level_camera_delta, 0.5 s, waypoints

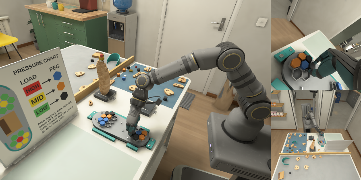R 24 552 473, 0 100 0, -48 0 -88, 9, tips 13 24 105, 13 55 105, 5 38 52. Base. Camera 596, 4 58 82, 100 -7 0

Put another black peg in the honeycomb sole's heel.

R500500500500500500509t500493500i500509500m500499504
